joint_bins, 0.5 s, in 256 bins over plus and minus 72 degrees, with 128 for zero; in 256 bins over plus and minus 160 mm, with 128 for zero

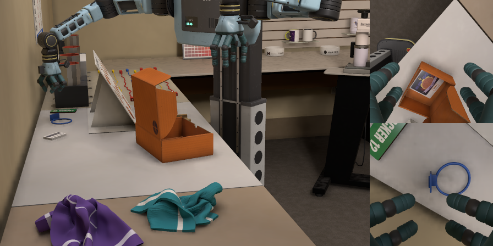R joints 85 85 -111 77 96 -65 -97, 385 -581 112, -1 1 -100, 5 100 1, 32, tips 19 -24 109, 19 24 109, -19 24 109, -19 -24 109. L joints 91 83 -77 125 -82 102 47, 371 324 328, 0 0 -100, 100 8 0, 81, tips 19 49 131, 19 -48 131, -19 -48 131, -19 48 131. Torso joints 807. Base. Camera 1665 1313 575, -72 -65 -26, -67 74 -2

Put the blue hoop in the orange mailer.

121 116 116 115 141 144 122 73 128 128 128 128 128 128 128 128 128 128 128 128 128 128 128 128 128 128 128 184 128 128 128 128 128 128 128 128 128 128 128 128 128 128 128 128
